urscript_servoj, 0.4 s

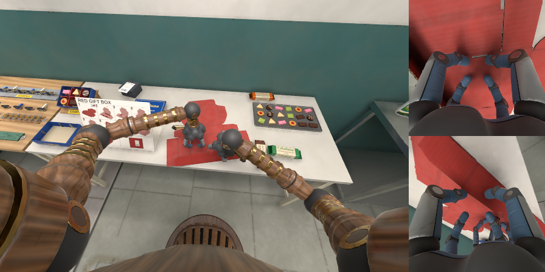R joints 54 36 -101 124 18 -98 -35, 562 -60 919, 40 4 -92, -10 100 1, 69, tips 0 -44 178, 40 -2 181, 0 45 179, -44 0 179. L joints 41 60 -100 100 58 -87 -68, 621 110 867, 1 0 -100, 65 76 1, 55, tips 0 38 176, 35 0 175, -2 -36 175, -39 1 176. Torso joints 449. Base. Head 5 55. Camera 104 7 1683, 57 5 -82, 9 -100 0
servoj([0.9436, 0.6242, -1.7693, 2.1725, 0.3063, -1.7145, -0.6137]) # right
rq_move(165) # right
set_thumb([0.000, -0.044, 0.178]) # right
set_index([0.040, -0.002, 0.181]) # right
set_middle([0.000, 0.045, 0.179]) # right
set_ring([-0.044, 0.000, 0.179]) # right
servoj([0.7104, 1.0403, -1.7387, 1.7473, 1.0043, -1.5118, -1.1843]) # left
rq_move(184) # left
set_thumb([0.000, 0.038, 0.176]) # left
set_index([0.035, 0.000, 0.175]) # left
set_middle([-0.002, -0.036, 0.175]) # left
set_ring([-0.039, 0.001, 0.176]) # left
set_torso([0.449])
set_base([0.000, 0.000, 0.0000])
set_head([0.0861, 0.9606])

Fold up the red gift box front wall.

servoj([1.0198, 0.6017, -1.9023, 2.2880, 0.2157, -1.7873, -0.5412]) # right
rq_move(161) # right
set_thumb([0.000, -0.045, 0.179]) # right
set_index([0.042, -0.009, 0.181]) # right
set_middle([0.000, 0.044, 0.179]) # right
servoj([0.7080, 1.0263, -1.7528, 1.7214, 1.0047, -1.4960, -1.2018]) # left
rq_move(166) # left
set_thumb([0.000, 0.044, 0.178]) # left
set_index([0.043, 0.000, 0.178]) # left
set_middle([0.000, -0.044, 0.179]) # left
set_ring([-0.043, 0.000, 0.179]) # left
set_base([0.000, 0.000, -0.0001])
set_head([0.0848, 0.9608])
